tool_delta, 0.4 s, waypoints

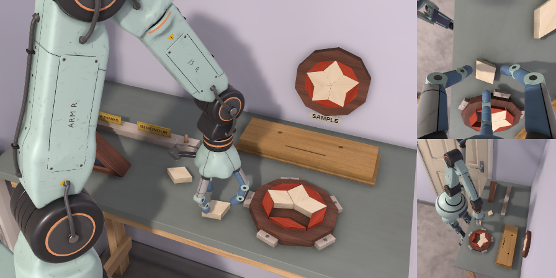R 25 698 730, 0 100 1, 61 -1 80, 59, tips 0 -37 147, 33 18 147, -32 19 147. Base. Camera 1621, 1 59 80, 100 -1 0

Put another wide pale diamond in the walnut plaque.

R500498523501500501501i500501500m500500500 B500500500
